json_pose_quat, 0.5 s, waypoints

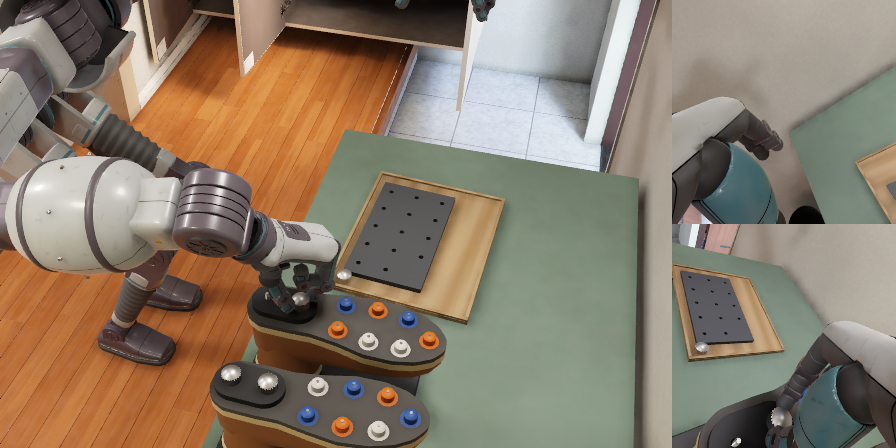R 676 -614 195, -1 0 -100, 76 65 -1, 7, tips 22 38 153, 24 76 154, 9 55 79. L 760 -24 347, 0 0 -100, -100 0 0, 119, tips 22 14 152, 30 -130 154, 6 -130 154. Base. Camera 921 -1332 1052, -19 70 -69, 97 26 0
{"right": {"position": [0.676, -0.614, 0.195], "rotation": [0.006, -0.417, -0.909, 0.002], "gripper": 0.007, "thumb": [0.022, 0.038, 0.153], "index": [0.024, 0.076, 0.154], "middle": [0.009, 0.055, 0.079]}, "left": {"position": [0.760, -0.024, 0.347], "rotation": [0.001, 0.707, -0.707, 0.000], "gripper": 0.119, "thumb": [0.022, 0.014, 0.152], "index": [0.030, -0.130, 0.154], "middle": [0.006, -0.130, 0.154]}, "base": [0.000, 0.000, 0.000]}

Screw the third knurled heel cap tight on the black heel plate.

{"right": {"position": [0.676, -0.617, 0.195], "rotation": [-0.001, -0.754, -0.657, -0.004], "gripper": 0.000, "thumb": [0.023, 0.054, 0.148], "index": [0.026, 0.063, 0.150]}, "left": {"position": [0.760, -0.024, 0.346], "rotation": [0.000, 0.707, -0.707, -0.001]}}
